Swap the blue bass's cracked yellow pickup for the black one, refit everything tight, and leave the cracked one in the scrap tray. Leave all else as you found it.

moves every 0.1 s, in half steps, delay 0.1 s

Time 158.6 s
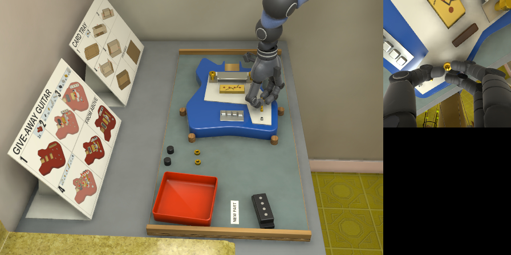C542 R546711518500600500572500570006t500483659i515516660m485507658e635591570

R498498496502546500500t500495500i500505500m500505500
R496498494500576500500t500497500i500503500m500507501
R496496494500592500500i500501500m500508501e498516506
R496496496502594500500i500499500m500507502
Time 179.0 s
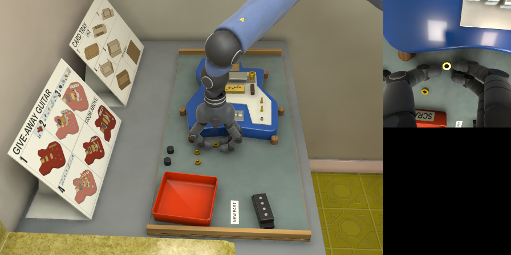C542 R506722480500600500600500492019t500478658i515520660m485520660e587601542

R500456498
R502430498
R504418502500506500500t500496500i500504500m500504500e520456497
R511420521500530500500e532438498
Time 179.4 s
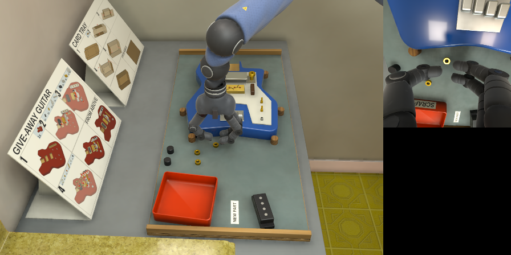C542 R506707481500600500599500488022t500477658i515522660m485521660e591594542

R520434541500556500500e541452512
R527458556500572498500e542484530
R529484560500578498500m500501500e540486528
R527494560502578498500e538490528
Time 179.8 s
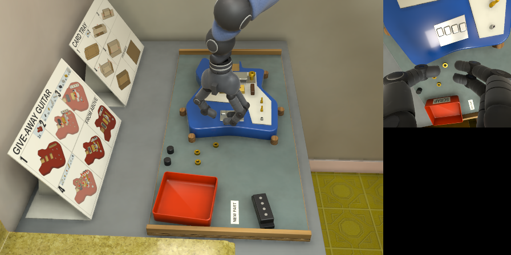C542 R511701491500600499583500444027t500475658i515524660m485524660e601586546

R527492558502578500500e538508536
R529494558502578500500e540522542
R529496558502578498500e540516538
R529496560500578498500e539494524
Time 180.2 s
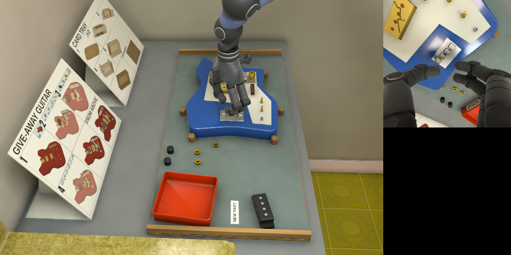C542 R517700505500600500537500407027t500474658i515524660m485524660e610587555

R529494558500578500500e541494524
R529492558502580500500e540512532
R529494558502580498500e538522534
R529496560502578498500e538520532
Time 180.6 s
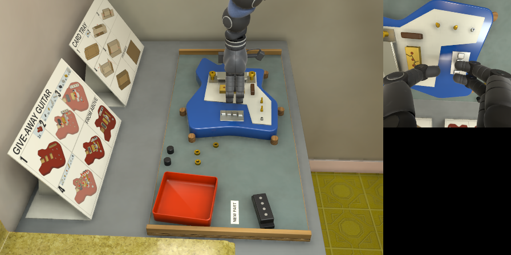C542 R523699518500600500478500402027t500474658i515524660m485524660e620588561

R527494558502578500500e539496520
R529494558502578500500e541492518
R529492558502578498500e541508524
R529496560500580498500e538522528
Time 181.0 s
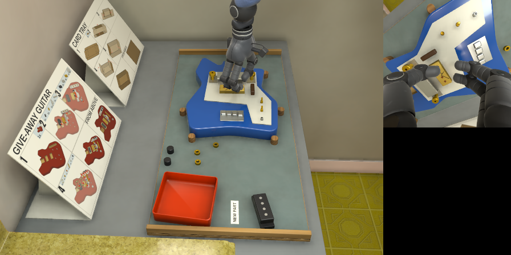C542 R530699533500600500422500437027t500474658i515524660m485524660e630588566

R529496560500578500500e538524528
R529494560502578500500e539520526
R529492556502578498500e537498514
R527494554502574498500e532492508
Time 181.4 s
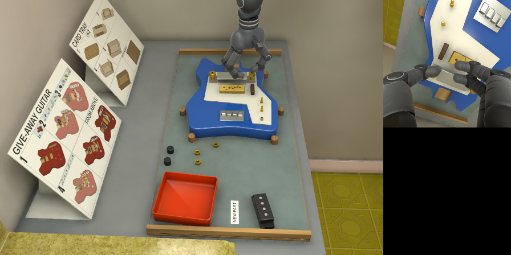C542 R537698546500600500400500492027t500474658i515524660m485524660e639590571

R523492547502566500500e529504512
R520496539502552500500
R514496529502538500500
R507496512500522500500
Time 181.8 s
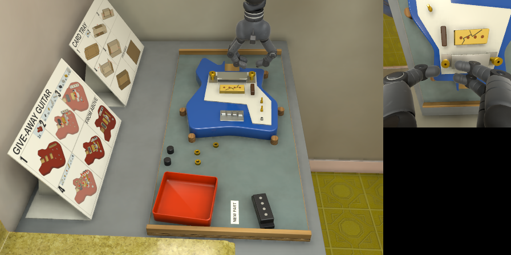C542 R540698554500600500403500525027t500474658i515524660m485524660e645592573

hold
hold
hold
hold
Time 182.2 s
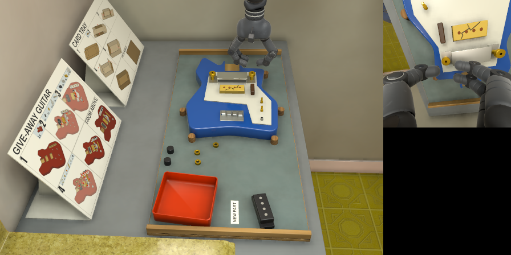C542 R540698554500600500404500528027t500474658i515524660m485524660e645592574

hold
R504510498
R504522498
R504528498t500502499i500498499m500498499
R502526496t500502500i500498500m500498500
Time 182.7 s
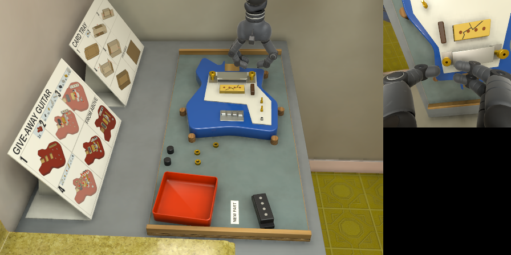C542 R541702555500600500404500528027t500475658i515524660m485524660e645594575

R502522496t500502499i500498499m500498499e494510502
R502516496t500504499i500497499m500497499
R502508498t500499500i500500501m500500501
R502500498t500501500i500499500m500499500
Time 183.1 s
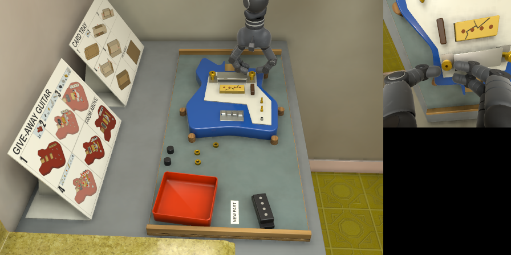C542 R541706554500600500404500528022t500478657i515521659m485521659e645596575

Rt500499501i500501501m500501501
hold
Rt500503501i500496500m500496500
Rt500505500i500495500m500495500
Rt500505500i500495500m500495500
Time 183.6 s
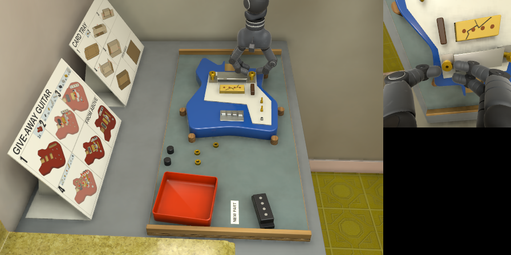C542 R541706554500600500404500528020t500478659i515520660m485520660e645596575

Rt500504500i500495500m500495500
Rt500499500i500499500m500495500
Rm500495500
Ri500500499m500495500
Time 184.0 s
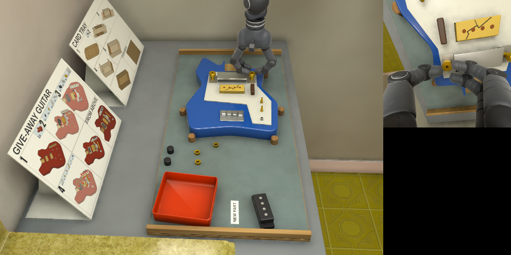C542 R541706554500600500404500528014t500480659i515518661m485514660e645596575

Rm500495500
Rt500499500m500495500
Rt500503499i500498499m500499499
Rt500507497i500495498m500497498
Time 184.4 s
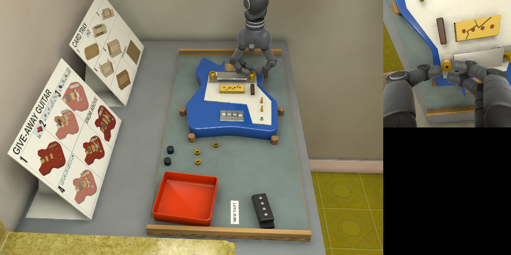C542 R541706554500600500404500528012t500479659i515518660m485509660e645596575

Rt500511495i500491496m500495496
Rt500512494i500490496m500494496
Ri500489495m500495497
Rt500512494i500488495m500497499
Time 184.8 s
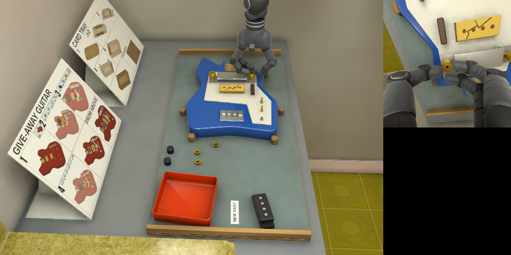C542 R541706554500600500404500528008t500481659i515518660m485504656e645596575

Rm500498500
hold
hold
hold
R498498498500490500500
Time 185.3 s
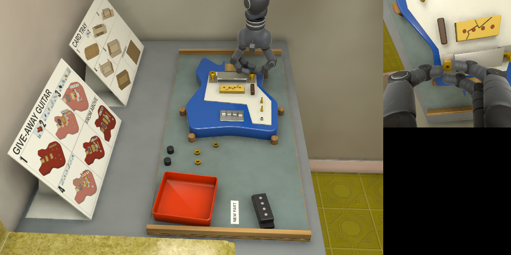C542 R541706554500600500404500527006t500482659i515519661m485502656e645596575

R496498498500476500500
R494498498500446500500
R494498498500418500500e488486491
R492498496500404502500
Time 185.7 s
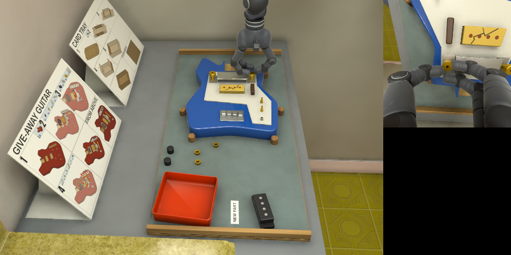C542 R540706554500600500402500481006t500482659i515519661m485502656e644594574

R494498494500402502500e491484489
R494498494500400500500
R494498492500400500500e489484489
R496500492500402502500e491484489
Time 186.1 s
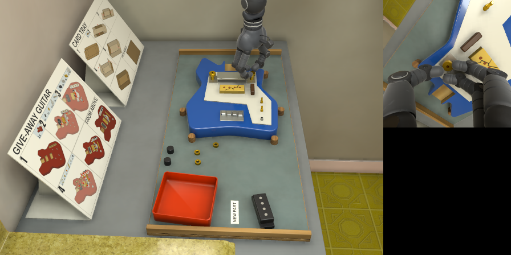C542 R539706554500600500433500426006t500482659i515519661m485502656e642589572

R499500490500402502500e493484490
R501500490500402500500e493484490
R501500490500400500500e493484490
R503500490500400500500e495484490
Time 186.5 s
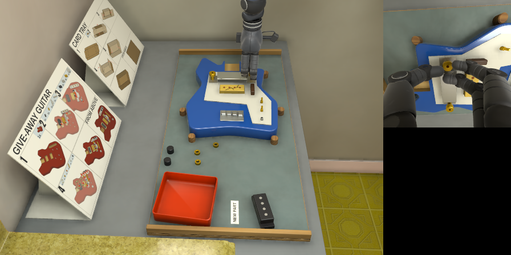C542 R539706553500600500501500400006t500482659i515519661m485502656e641585569

R505500490500402500500e497482490
R507500490498400500500e497482490
R506500492498402500500e498484492
R508500492500402500500e499482490
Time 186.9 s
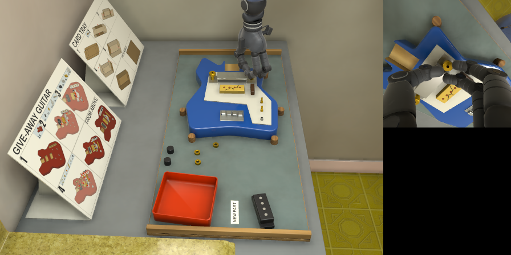C542 R539706551500600500568500426006t500482659i515519661m485502656e640580566

R510500495500400502500e499482488
R510500497500400500500e499482488
R510500499500404500500e498492494
R510500499498406500500e502500502
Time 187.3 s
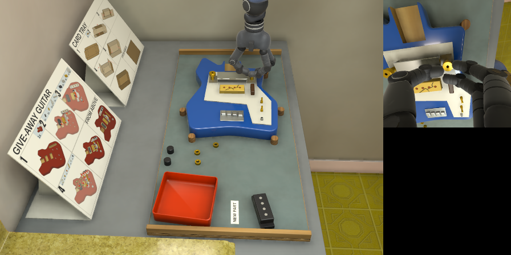C542 R540706550500600500600500491006t500482659i515519661m485502656e640575563

R510500501498406500500e504506506
R510500503500406500500e504508506
R510500505500404500500e504510506
R508500504500406500500e504510508
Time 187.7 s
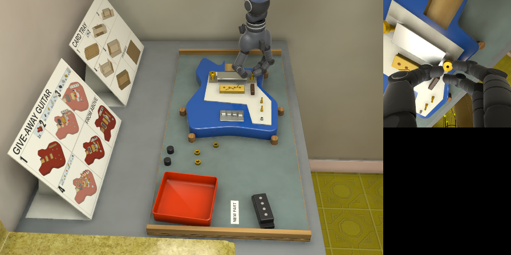C542 R541706551500600500582500558006t500482659i515519661m485502656e642575564

R508500506498406500500t500510494i500488494e504508508
R506500506498424500500t500504498i500494498e503516510
R504500504500452500500t500499500i500501500e503530518
R502500502500484500500t500498500i500502500m500502500e505540524
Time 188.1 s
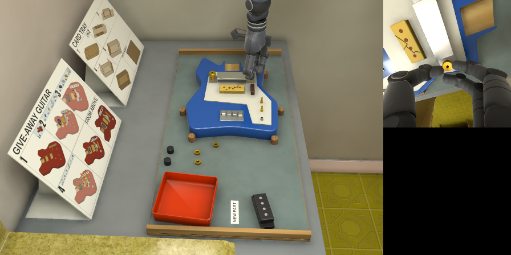C542 R542706551500600500540500592006t500481660i515518661m485502656e643578566

R502500500500512500500t500497500i500504500m500504500
R500500496502546500500t500496500i500505500m500505500
R498498492502576500500t500495500i500505500m500514502
R496498492500590498500i500501499m500515503
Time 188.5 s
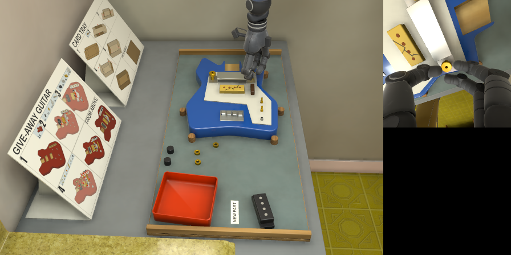C542 R542706551500600500566500575016t500477659i515523661m485507656e644583569

R496498494500594498500t500500499i500498499m500513503
R496498494502598500500m500507502e495522510
R496496496502598500500
R496496496500598500500t500501500m500502501
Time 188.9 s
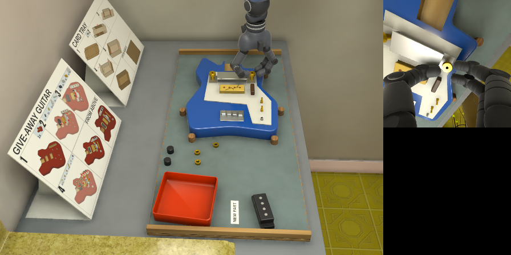C542 R541706551500600500600500504022t500477658i515521660m485520659e643588571

R494498498500598500500t500501500e494522508
R494498500502598500500
R494496498502598498500
R496496500500598500500e496522508
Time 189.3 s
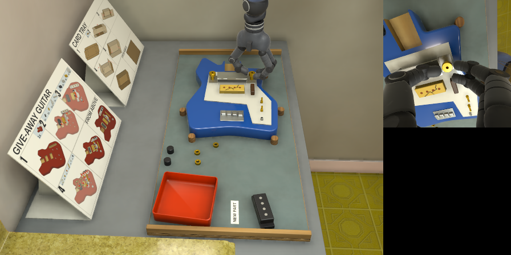C542 R540706551500600500582500442021t500477658i515521660m485521660e642592573

R498496502500598500500
R498496502500598500500e500520508
R498498504500598500500
R500498504502598498500e496520506
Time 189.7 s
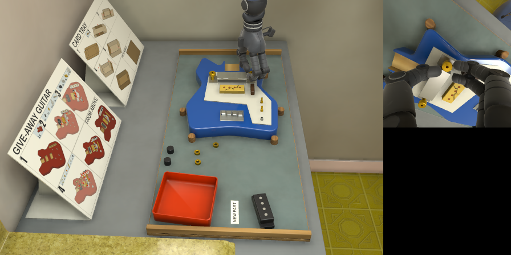C542 R539706552500600500512500401021t500477658i515521660m485521660e643596574

R502498504502598498500
R500496502502598500500e500520508
R504496504500598500500
R504496502500596500500e502516506
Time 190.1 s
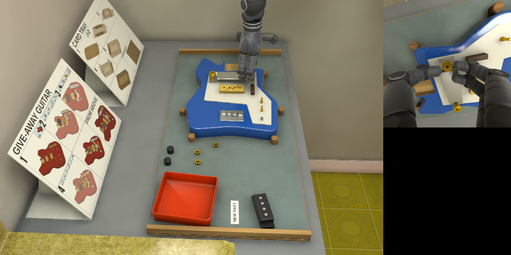C542 R539706554500600500442500419021t500477658i515521660m485521660e643600576

R506498502500598500500
R506496500502598500500e502516506
R506498500502596498500
R506498498500596498500e502516506
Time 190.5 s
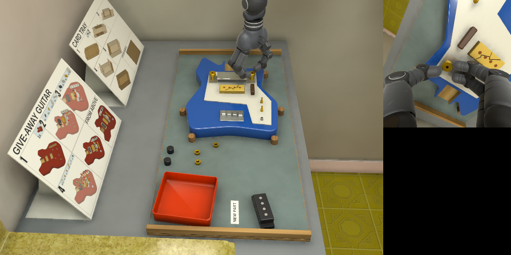C542 R540706554500600500405500470021t500477658i515521660m485521660e644602577

R508498498500596500500
R506496498502576500500t500505500i500495500m500496500e504510504
R504496498500546500500e502498500
R500496496500522500500i500495500m500495500
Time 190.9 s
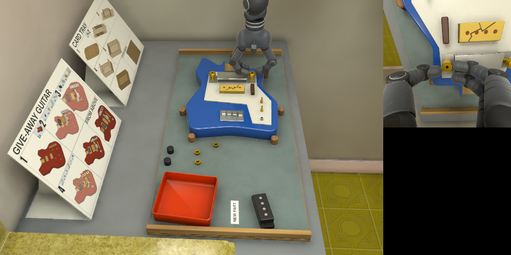C542 R541706554500600500404500527015t500480659i515518661m485518660e645603578

R500496496t500499500i500498500m500495500
Ri500500499m500495500
Rm500495500
Rm500495501
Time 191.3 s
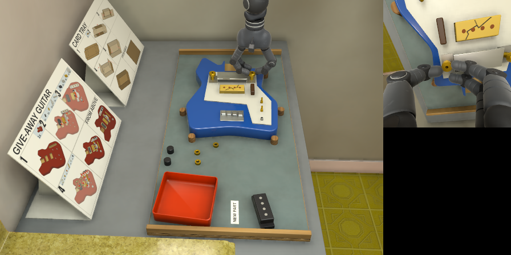C542 R541707554500600500404500528014t500479659i515517660m485513660e645603578

R502496498500494500500m500495500e498490496
R500496498500486500500m500495500e499472490
R498496498500462500500t500503499i500498500m500499499e495470488
R496496498500430500500t500507497i500495498m500497498
